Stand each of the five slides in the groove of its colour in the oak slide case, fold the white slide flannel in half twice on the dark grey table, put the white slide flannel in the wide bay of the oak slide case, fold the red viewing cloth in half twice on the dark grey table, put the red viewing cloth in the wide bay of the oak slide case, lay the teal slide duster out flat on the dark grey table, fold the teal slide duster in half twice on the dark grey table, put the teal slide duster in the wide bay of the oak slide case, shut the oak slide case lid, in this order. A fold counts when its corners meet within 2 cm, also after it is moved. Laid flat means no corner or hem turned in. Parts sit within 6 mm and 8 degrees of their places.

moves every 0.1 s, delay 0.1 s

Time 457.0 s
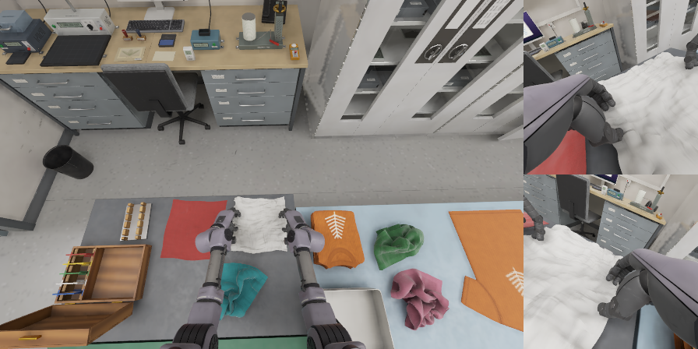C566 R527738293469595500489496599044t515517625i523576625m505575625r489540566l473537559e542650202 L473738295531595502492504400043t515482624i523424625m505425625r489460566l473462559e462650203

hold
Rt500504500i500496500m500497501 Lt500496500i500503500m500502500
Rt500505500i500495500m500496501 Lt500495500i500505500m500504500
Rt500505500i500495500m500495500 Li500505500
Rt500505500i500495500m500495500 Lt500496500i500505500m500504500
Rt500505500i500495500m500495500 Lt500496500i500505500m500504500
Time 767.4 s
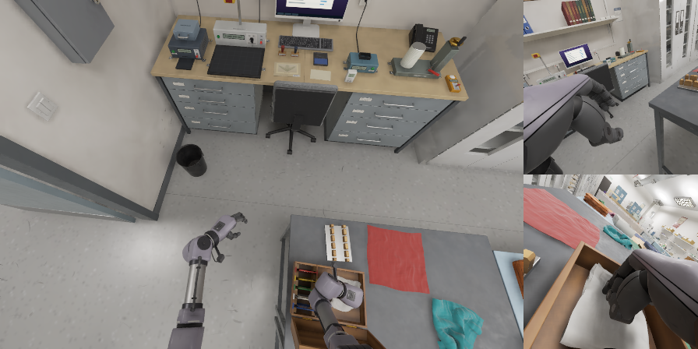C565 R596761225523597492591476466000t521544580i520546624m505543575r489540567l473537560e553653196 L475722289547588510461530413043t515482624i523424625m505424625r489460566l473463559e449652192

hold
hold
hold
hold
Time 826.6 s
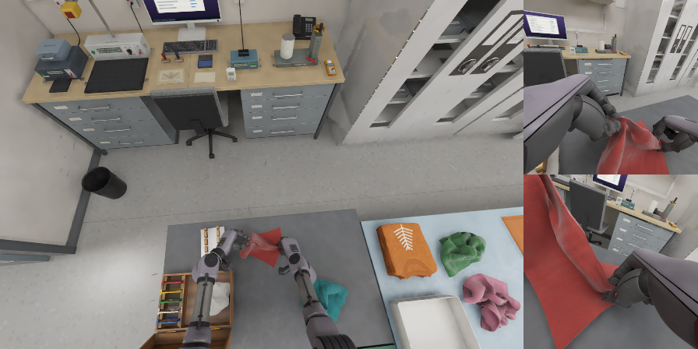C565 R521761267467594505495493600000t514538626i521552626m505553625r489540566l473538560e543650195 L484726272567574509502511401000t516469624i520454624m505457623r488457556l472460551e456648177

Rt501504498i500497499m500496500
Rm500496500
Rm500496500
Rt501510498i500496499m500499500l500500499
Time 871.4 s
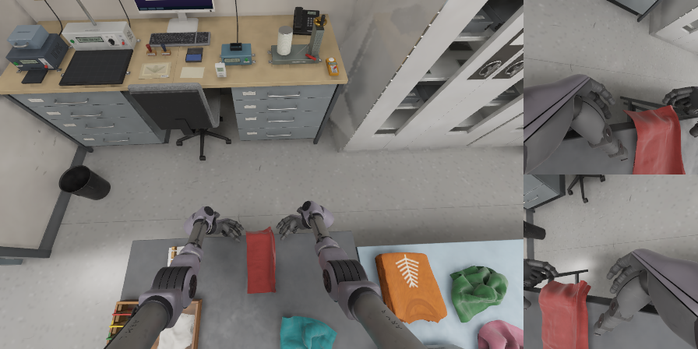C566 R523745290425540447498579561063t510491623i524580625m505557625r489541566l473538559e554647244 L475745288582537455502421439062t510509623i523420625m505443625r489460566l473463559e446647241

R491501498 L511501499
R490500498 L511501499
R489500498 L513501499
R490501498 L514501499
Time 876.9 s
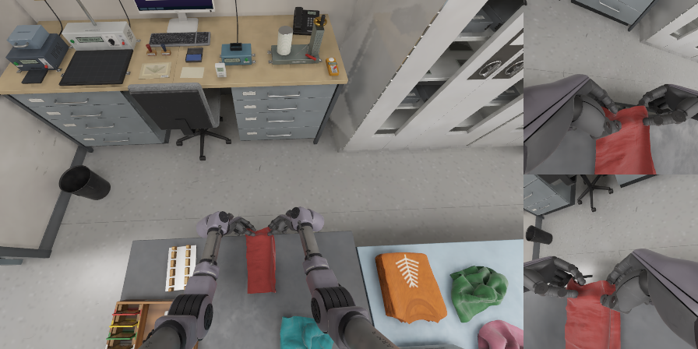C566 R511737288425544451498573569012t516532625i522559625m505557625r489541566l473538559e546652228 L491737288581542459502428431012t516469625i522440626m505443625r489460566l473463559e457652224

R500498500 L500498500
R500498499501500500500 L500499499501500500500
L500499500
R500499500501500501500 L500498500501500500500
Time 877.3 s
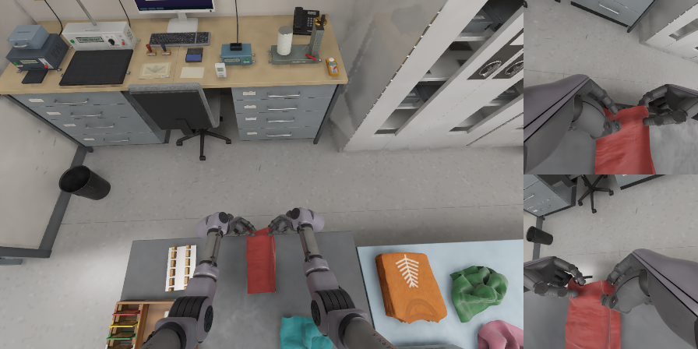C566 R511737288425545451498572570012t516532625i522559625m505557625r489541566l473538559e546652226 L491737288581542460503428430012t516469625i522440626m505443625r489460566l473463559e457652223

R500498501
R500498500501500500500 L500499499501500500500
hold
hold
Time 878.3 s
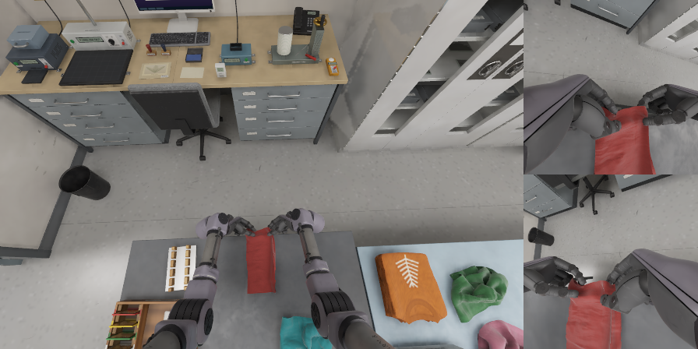C566 R510736288425545452497571571012t516532625i522559625m505557625r489541566l473538559e546652225 L491736288581543460503429429012t516469625i522440626m505443625r489460566l473463559e457652222

Rt499506500i500495500m500499500 Lt500494500i499507500m500505500
Rt500505500i500495500 Lt500494500i499507499m500505500
Rt500506500i500495500 L500500500t500493500i499506499m500505500
Rt500507499i499494499 Lt500492499m500501499
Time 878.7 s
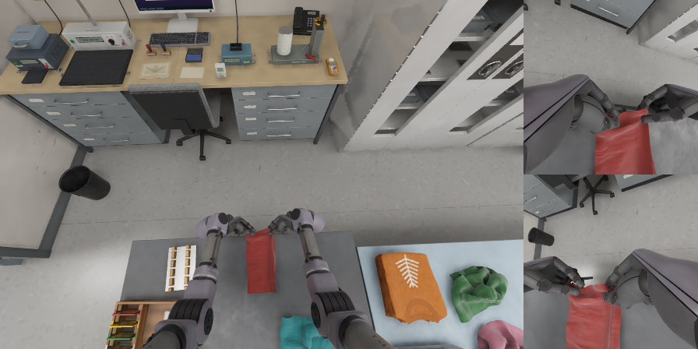C566 R510736288425545452497571571000t515538625i521554626m505553626r489541566l473538559e546652225 L490736288581543460503429429000t515463626i521448626m505448626r489460566l473463559e457652222

Rt500508499i499493498 Lt501488496i499507498m500506497
Rt501507498i500495499m500497499 Lt501485495i499509497m500509496r500500497l500500498
Rt501512496i499492497m500494497r500500498l500500498 Lt502484495
Rt502513495i499491497m500493497r500500497 Lt502486496m500508497r500500497l500500497
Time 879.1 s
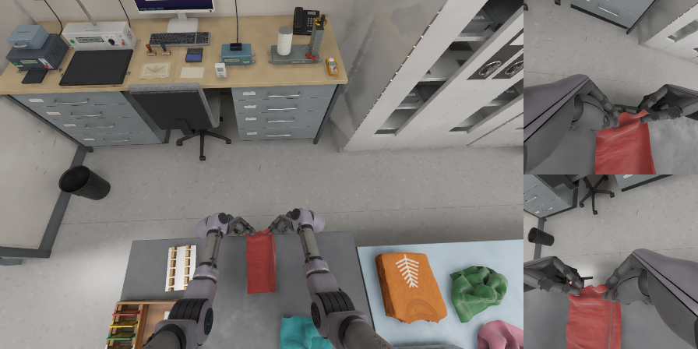C566 R510736288425545452497571571000t514540626i521553626m505554626r489541566l473538559e546652225 L490736288581543460503429429000t514462626i521450626m505449627r489460565l473463559e457652222

Rt501513496r500500497l500500497 Li499507498r500500497
Rr500500497 Ll500500498
Rt502513496m500495498r500500497l500500498 Lm500507496r500499498l500499498
Rl500501498
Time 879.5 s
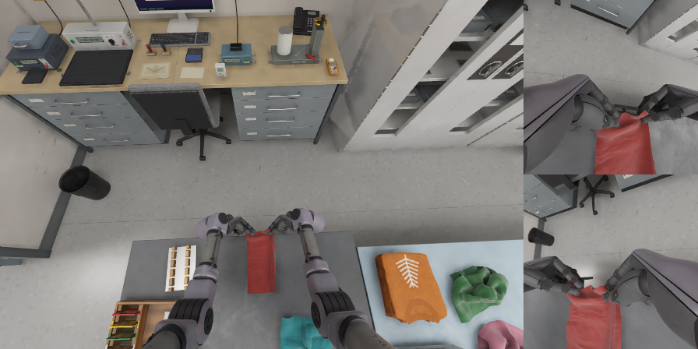C566 R510736288425545452497571571000t514539626i521551626m505553626r489541562l473538556e546652225 L490736288581543460503430429000t514462626i521451625m505449627r489460561l473463556e457652222

Rr500501498 Lr500499499
Ll500499499
hold
Rl500500499
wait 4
R501496498502500500500 L500496497502501500500
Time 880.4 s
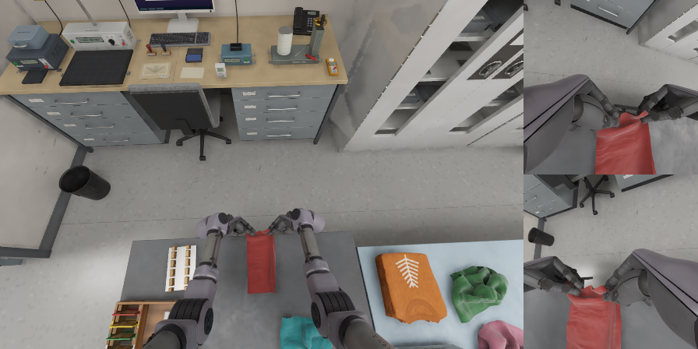C566 R510736288425545452497571571000t514539626i521551626m505553626r488542559l473539554e546652225 L491736288581543460503430429000t514462626i521451625m505449627r488459560l473461554e457652222

R501492496504500500500 L500492496504501500500
R501491495504499501500m500495498 L501491494504500500500
R500490496505499501500t502515495m500494497r500500499l500501499 L501490495505500500500t502485495m500508496r500499499
R501489496506500501500t502516495i499492497r500501498 L501489495506501500500t502484495i499507497r500499498l500500499
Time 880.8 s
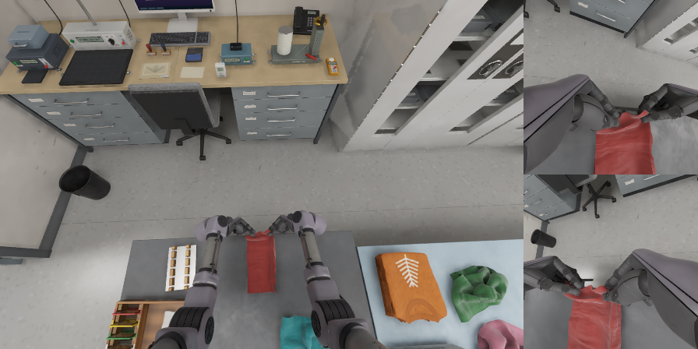C566 R511733287425547454496567574000t514539626i521551626m505552626r488542559l473539553e546653221 L491733286581545462502433425000t514462626i521451625m505449627r488459559l473461554e458653217

R501489492507500501500t502517495m500494497r500501498l500501498 L500489493506501500500t502482494i499508497m500509495l500499498
R501489491507499501500t503517494i499491497r500501498 L501489491507501499500t502481494r500499498
R501489491508499501500t503517494m500493497 L501489491508501499500i499508497
R501488491509499501500t503518493i499490496 L501489490509501499500t502480494m500510495l500500499
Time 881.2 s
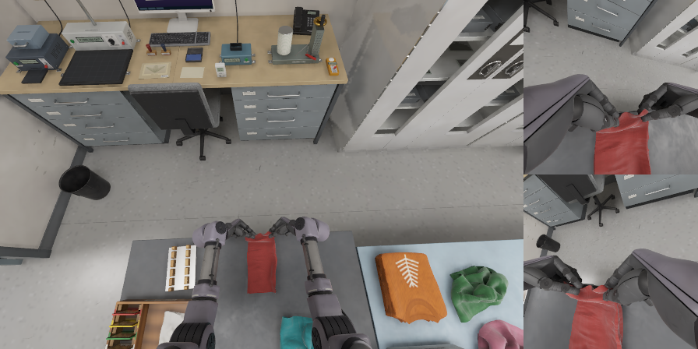C566 R511728284425551458495559581000t514539626i521552626m505552626r488543557l472540551e545654212 L491728283581548466501441419000t514462626i521451625m505450627r488457557l472460552e459654209

R502489489509499502500m500493496 L501489489509501500500t502480493i499509496r500500499
R502490488509499502500t503519493i499490496m500493496 L501490488510502500500
R502489487510498502500 L501489488510502499500t502480493i499510496m500511494
R500489486511498502500t503520493i499489496m500492496 L500489486511502499500t502480493i499511496
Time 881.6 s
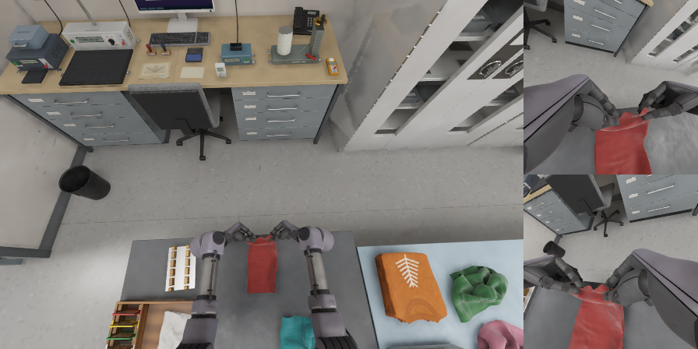C566 R512723279425556465493546588000t514539625i521552626m505552625r488543556l472540551e545653201 L491724279580553471499454411000t514461626i521450626m505449627r488457556l472460551e461653199

R500490485511499502500t503521493 L500490485512501499500t502479493
R501491485512499502500t503522492i499488495 L501491485512501499500t502479492
R501491484512498502500m500491496 L501491484512502499500t503478492i499511496
R501493483511498502500m500491495 L501493483511502499500t503477491i499512495m500512493
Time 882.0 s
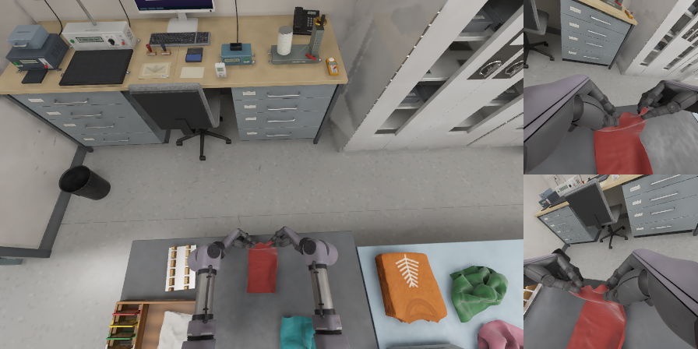C566 R512719273424559473490530595000t514540625i521551626m505552626r488543556l472540551e546652190 L491719273580557479496470405000t514461626i521450625m505449627r488457556l472460551e461651188

R500495484511498502500t504523491 L500496484511502499500t503476491
R501498483511498502500i499488495 L500498483511502499500
R501500483510498502500i499487495m500490495 L500499483510501499500m500513493
R501500482509499502500t504524491 L501500482509501499500t503475490
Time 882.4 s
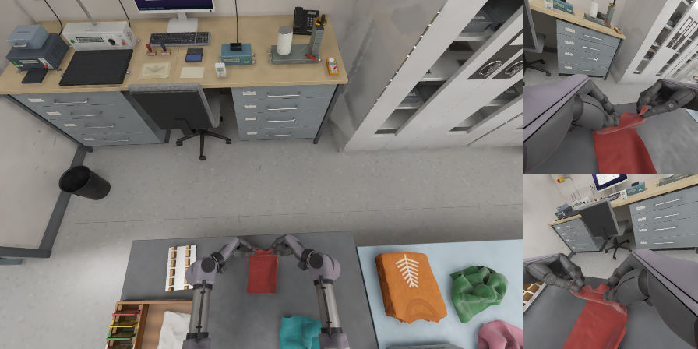C566 R512718266423561480486514598000t514540625i521551626m505552626r488543556l472540551e548649181 L491718266580559487493486401000t514461626i521450625m505449627r488457556l472460551e460649178

R501501482509499502500 L501501482509502499500i499513495
R501502482508499502500t504525490 L500502482508502499500t503474490
R501502483508499501500i499487495m500489494 L500502483508501499500m500514492
R500501483507498501500t504526489i499486494 L501502483508501499500t503473489i499513494
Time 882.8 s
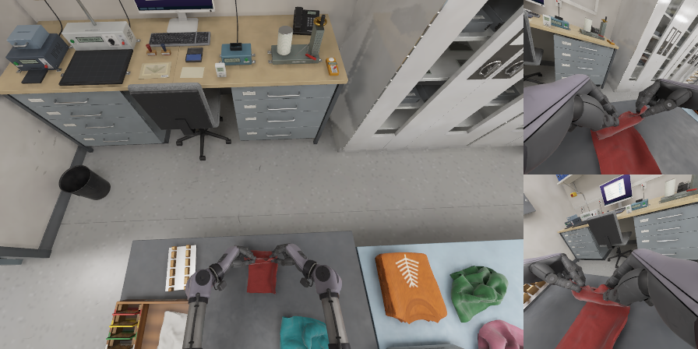C566 R513718259422562487484501599000t514540625i521551626m505552626r488543556l472540551e552647173 L492718258580559492491499400000t514461626i521451625m505449627r488457556l472460551e457647171

R500502483507498502500 L501502483507501499500
R501502485506499502500t504527489 L501502485506501499500t503472489
R501503486506499501500 L500503486506501499500t504472488
R501505487506499501500m500488493 L500504487506501499500t504471488i499513494m500515491
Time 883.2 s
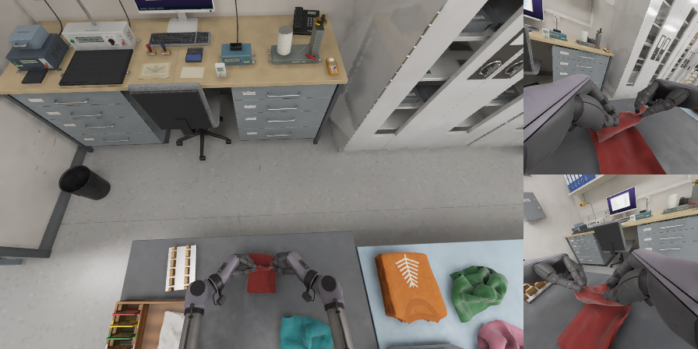C566 R513719252421561492482490598000t514540625i521551626m505552626r488543556l472540551e555644169 L492719251581559497490510401000t514461626i521452625m505449627r488457556l472460551e454645166

R500506488505499502500t504527488i499485494 L500506488505501499500
R501507488504499501500 L501507488504501499500
R501507488504499501500 L500507488504501499500
R500507489504500501500 L500507489504501499500
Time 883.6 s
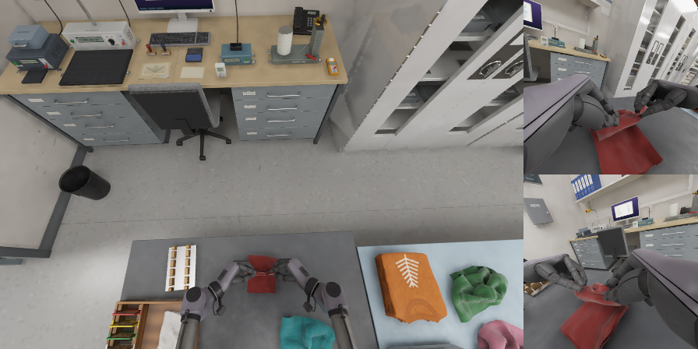C566 R513721247421561495481483597000t513540625i521550626m505552625r488543556l472540551e559643167 L492722246581558501488518402000t514461626i520452625m505450627r488457556l472460551e450644164

R500507491504500501500 L500507490504501499500
R501507492503499501500 L500507492503501500500
R501506493502499500500 L500506493502500500500
R501503496501500500500 L500503496
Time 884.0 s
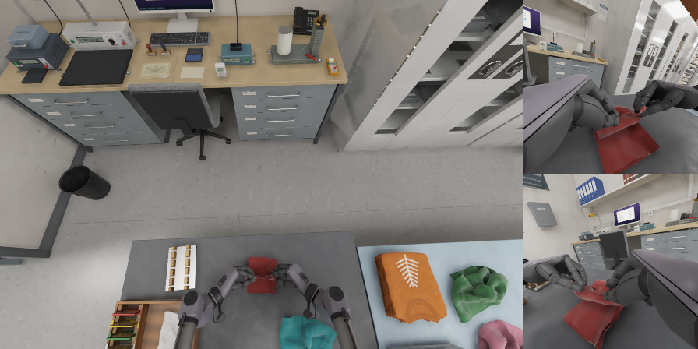C566 R513724243420560498481477595000t513540625i521550626m505551625r488543556l472540551e561643167 L492725242582557503487523403000t514461626i520452625m505450627r488457556l472460551e448644165

L500501498501500500500
L500500500
hold
hold
hold
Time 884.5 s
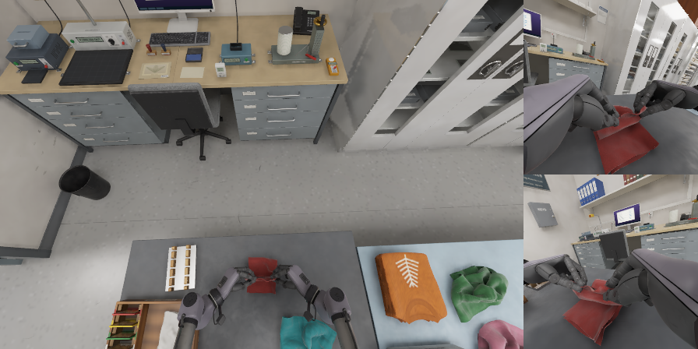C566 R513725242420560498481477595000t513540625i521550626m505551625r488543556l472540551e562643167 L492725242582557504488524404000t514461626i520452625m505450627r488457556l472460551e447644164

hold
L501500501
hold
R500500500501500500500
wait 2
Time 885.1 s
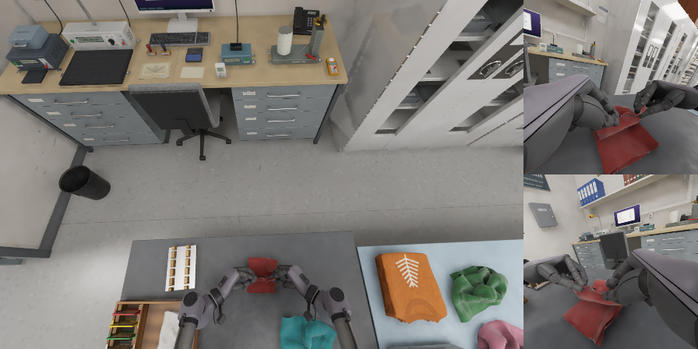C566 R513725242420560499481476595000t513540625i521550626m505551625r488543556l472540551e562643167 L493725242582557504488524404000t514461626i520452625m505450627r488457556l472460551e447644165

R500502497 L500503497501500500500
R500505494502500500500 L500505493502500500500
R500506491502499501500 L500506491502501499500
R501506491502499501500 L500506491502501499500
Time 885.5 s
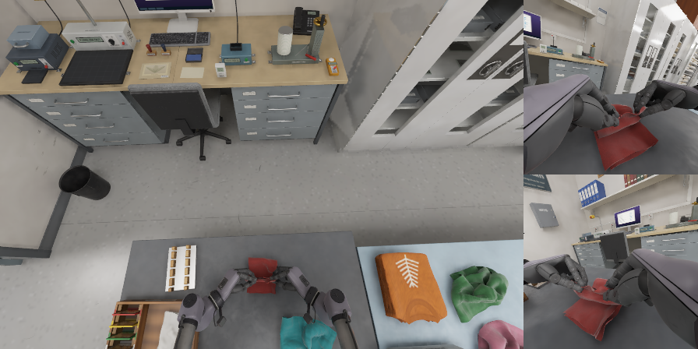C566 R513726240420560500481475595000t513540625i521550626m505551625r488543556l472540551e562643167 L493726240582557505488526404000t514461626i520452625m505450627r488457556l472460551e447644165

R501507492502500501500 L500507493502500500500
R501507492502500500500 L500507492502500500500
R501507492502499500500 L500507492502500500500
R500507493502499500500 L500506494502501500500
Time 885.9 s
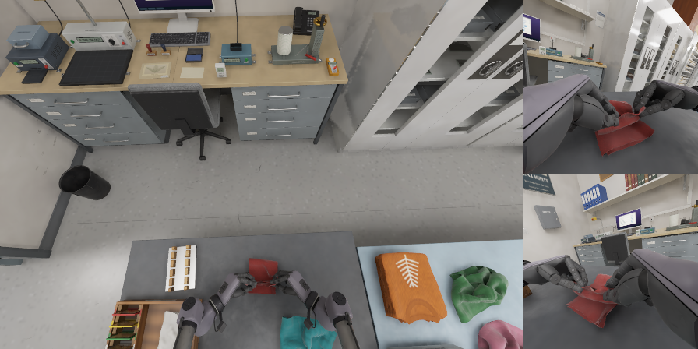C566 R514729237419559501481472594000t513540625i521550626m505551625r488543556l472540551e563644168 L493729237582556506487528405000t514461626i520452625m505450627r488457556l472460551e446645166

R500506494 L500505495
R500504495501500500500 L500505495501500499500
R500503496 L500504496
R500503498501500501500 L500502497
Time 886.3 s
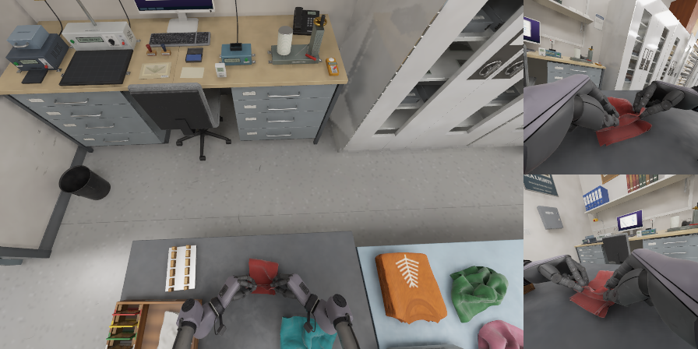C566 R514731234419559502480470593000t513540625i521550626m505551625r488543556l472540551e564644169 L493732234583556507487531406000t514461626i520452625m505450627r488457556l472460551e445645167

L500501499
R500500500500500500500
hold
hold
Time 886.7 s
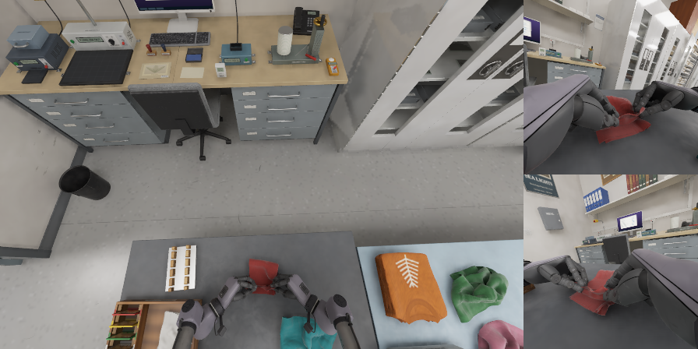C566 R514732234419559502480469593000t513540625i521550626m505551625r488543556l472540551e564645170 L493732234583556507487531406000t514461626i520452625m505450627r488457556l472460551e444646168

hold
R500500498 L500500499501501500500
R500499497501499500500 L500500498
R500499496 L499500497500502500500
R499499496501499500500 L498500496500502500500
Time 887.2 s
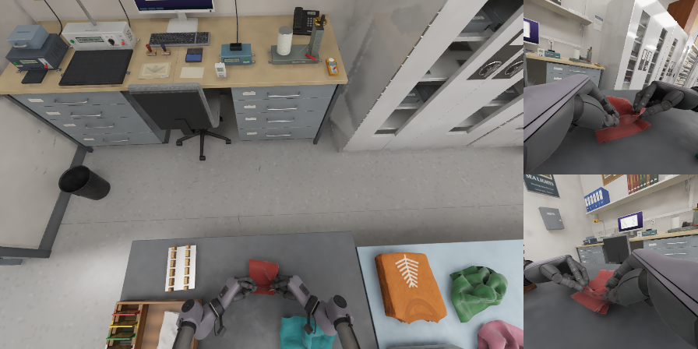C566 R514732233419559502479469593000t513540625i521550626m505551625r488543556l472540551e564645169 L493732233583555506486532406000t514461626i520452625m505450627r488457556l472460551e444646168

R499499496501499501500 L498499497
R499499497501499501500 L498500497501501501500
R499499496501499500500 L498500496501502501500
R499499495501499500500 L499500496500502500500
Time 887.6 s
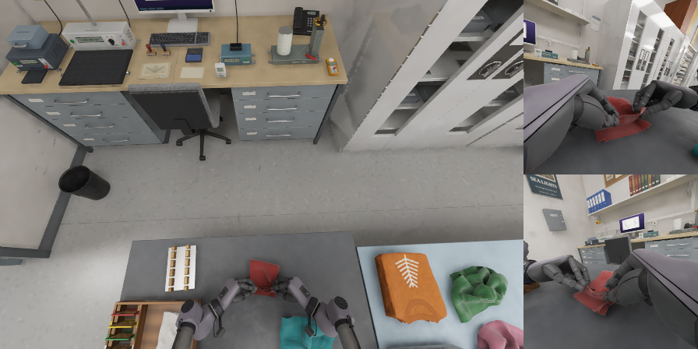C566 R514731232419558502478467592000t513540625i521550626m505551625r488543556l472540551e565644169 L493732232583556505484533407000t514461626i520452625m505450627r488457556l472460551e444646167

R499499496 L498500497
R499500496501499501500 L498500497500501500500
R498500497
R498500499
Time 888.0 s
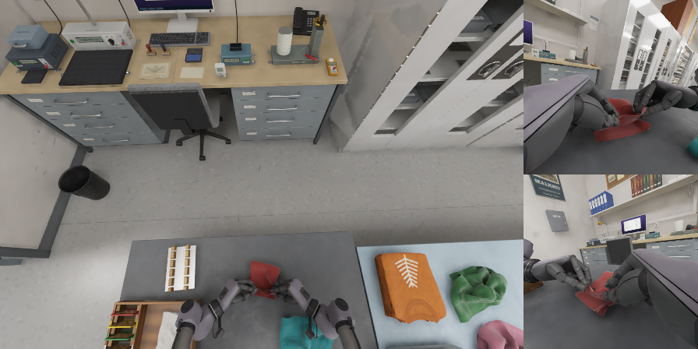C566 R514731230418558501477466591000t513540625i521550626m505551625r488543556l472540551e565644168 L493732231583555504482533407000t514461626i520452625m505450627r488457556l472460551e444646167

hold
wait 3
R497499499
hold
hold
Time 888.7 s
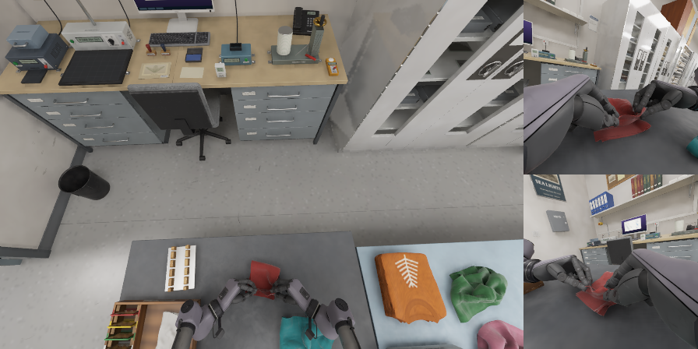C566 R513731230418558501477466591000t513540625i521550626m505551625r488543556l472540551e565644168 L493731231583555504482533407000t514461626i520452625m505450627r488457556l472460551e444645167

hold
hold
hold
L497500499
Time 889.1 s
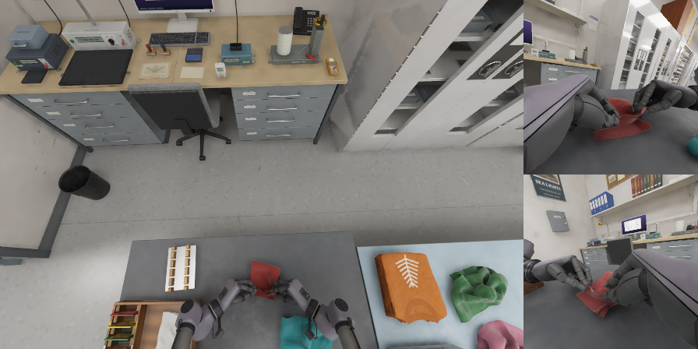C566 R513731230418558501477466591000t513540625i521550626m505551625r488543556l472540551e565644168 L493731231583555504482533407000t514461626i520452625m505450627r488457556l472460551e444645167

R498501500 L497500499
L496501499
R498500500 L496501499
R498500500 L495502498
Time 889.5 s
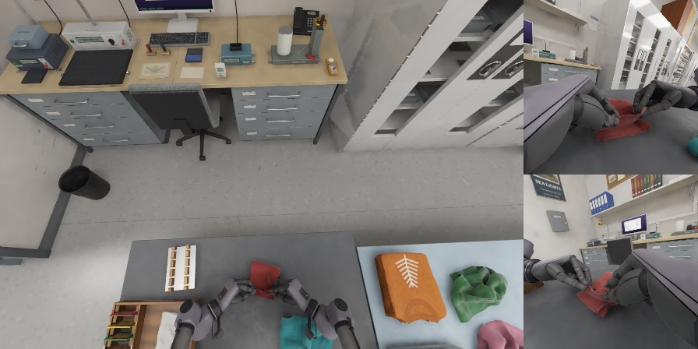C566 R513731230418558501477466591000t513540625i521550626m505551625r488543556l472540551e565644168 L492731231583555504482533407000t514461626i520452625m505450627r488457556l472460551e443645167

R497500500 L494502498
R496500499 L494501499
R497500499 L495500499
hold
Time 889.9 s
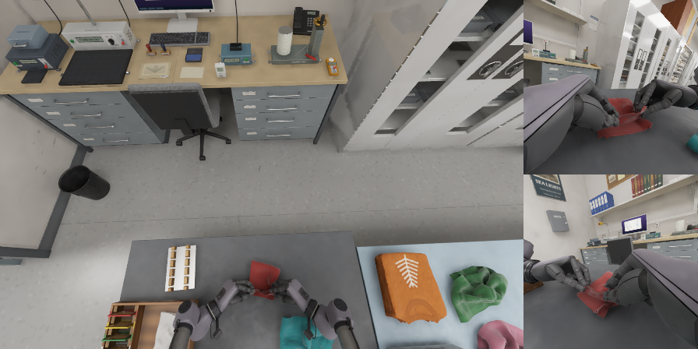C566 R512731230418558501477466591000t513540625i521550626m505551625r488543556l472540551e564644168 L491732231583556503482533407000t514461626i520452625m505450627r488457556l472460551e442645167

hold
L499500500
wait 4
R500500500
hold
hold
R500500500500500499500t504527489m500489494 L499500500500500501500
Rt503518493i500494497m500495496r500499502l500500501 L500500500501500502500t502481492i500504498m500507494r500501502l500500502
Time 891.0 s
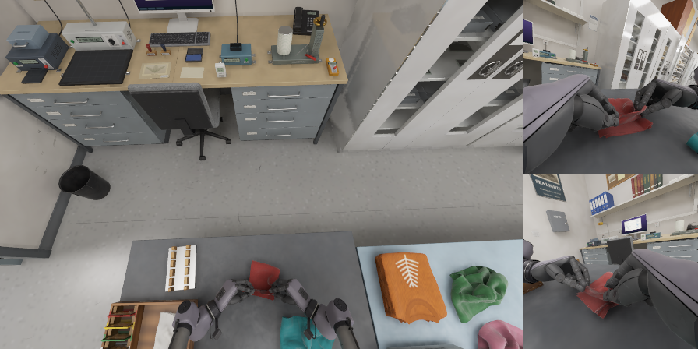C566 R512731230418558501477466591000t513540625i521550626m505551625r488543556l472540551e564644168 L490732230583556503482532407000t514461626i520452625m505450627r488457556l472460551e442645167

R500500499t502500498i501510501m500508499r500498506l500499504 L500500499501499502500t501500498i501490501m500492498r500501505l500502505
Rt502487499i502517500m500516500l500499504 L500499499500499502500t501513499i502482501m500483498r500503507l501502506
R500499499500500499500t502485499i502519500m500517500r500499506l501498506 L500499499500499502500t501517499i502482500m500483499r500502507l500501505
Ri501515499m500511501r500499505l500499504 L500500500501499502500t500514500i501487499r500501505l500500504
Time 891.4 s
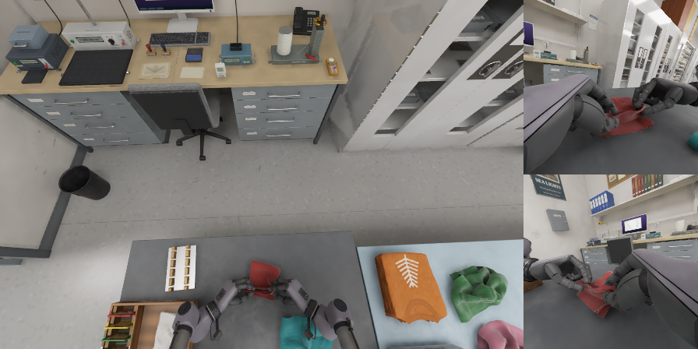C566 R513731230419558501477466591013t515533624i522560627m505563625r489541562l473539555e564644168 L490732230581558504482532407013t515467624i522439626m505437625r489460562l473462557e442645166

Ri501506499m500504500l500499503 L501500499501499502500t500505500i500495499m500496500r500500503
R500500500501501499500t500499500 L501500499500499502500i500499500
R500499499i500499499m500499500l500500501 L500500499500499502500m500501500
Ri500499500 L500500499500500502500
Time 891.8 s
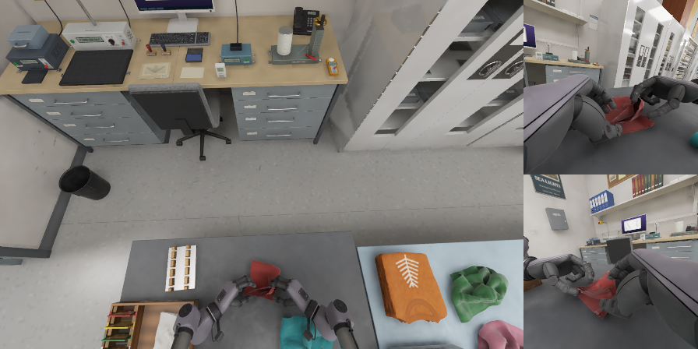C566 R513730229420560502477466591030t515525624i523570625m505570625r489540566l473537559e564643167 L491732230579561506482533407030t515475624i522431625m505430625r489460566l473462560e443644164

L500500499501500502500
R500500500500500499500 L501499500501499502500
R500499500 L500499500500499503500
R500499499 L500500500500499502500
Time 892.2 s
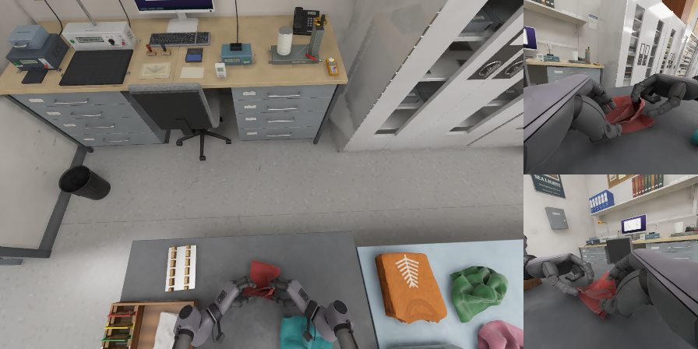C566 R512730229420560502477466591029t515525624i522569625m505569625r489540566l473538560e564643166 L490732230577563507482533407029t515475624i522431625m505431625r489460566l473462560e444643163

hold
hold
hold
R500500498 L500500499500501501500
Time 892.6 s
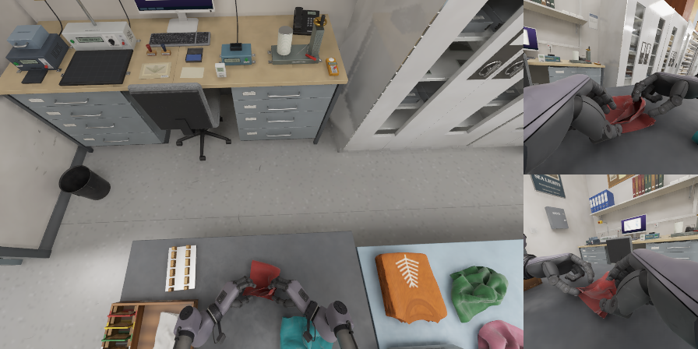C566 R512730229420560502477466591029t515525624i522569625m505569625r489540566l473538560e564642166 L490732230576564508482533407029t515475624i522431625m505431625r489460566l473462560e444642162

R500500496 L500500498499501501500
R500501494 L501500497499501500500
R500501494 L501500497499501500500
R500500495 L500500498498502500500
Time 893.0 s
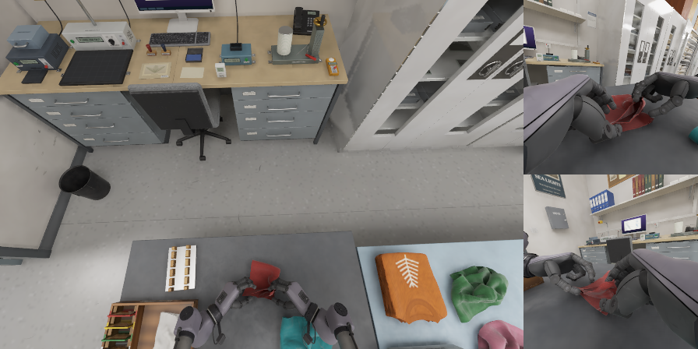C566 R512730227420560502477466591029t515525624i522569625m505569625r489540566l473538560e564642165 L491732229576565506480532407029t515475624i522431625m505431625r489460566l473462560e445642161

R500500495 L500499498
R500500495 L500499499499501500500
R500501495 L500500498499501501500
R500501495 L500500498499502501500
